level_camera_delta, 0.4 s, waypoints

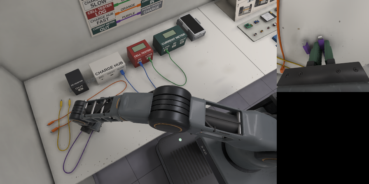R -205 779 198, 0 100 0, 94 0 -34, 11. Base. Camera 793, -1 90 43, 100 1 0

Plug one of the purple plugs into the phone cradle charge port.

R534431520500481500497 B500500500
